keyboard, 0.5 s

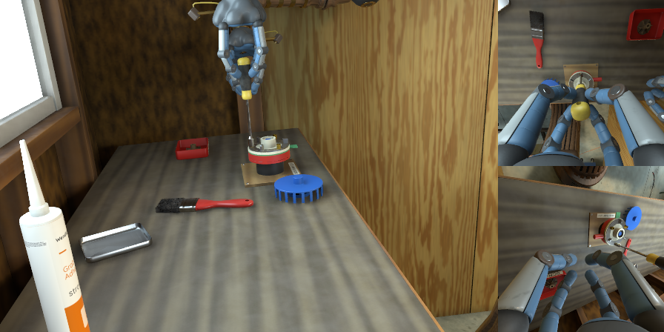R -25 238 1418, 3 90 -43, -65 -31 -69, 30, tips 0 -25 179, 24 0 179, 0 25 179, -25 0 179. L -25 157 1203, 0 100 0, -73 0 68, 31, tips 0 24 178, 25 0 178, -1 -26 178, -25 0 178. Base. Camera 1383, -3 32 95, 100 9 0

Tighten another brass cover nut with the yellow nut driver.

L> e1 z7 thumb 0 5 0 index 3 0 0 middle 0 -4 1 ring -3 0 0
